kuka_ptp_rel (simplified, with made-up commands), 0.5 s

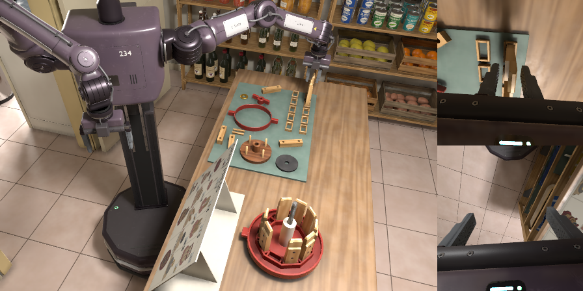R joints 152 13 -126 130 -37 36 -155, 321 -34 1097, 0 0 -100, 0 100 0, 110. L joints 64 117 -133 40 -42 55 9, -142 798 965, 0 0 -100, 42 91 0, 33. Torso joints 782. Base. Camera 1135 164 1856, -71 12 -70, 15 99 2

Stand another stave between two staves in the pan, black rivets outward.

L: PTP_REL {A1 2.85, A2 -0.80, A3 -3.24, A4 -0.91, A5 1.41, A6 -0.17, A7 0.85}
L: GRIP(0.0)
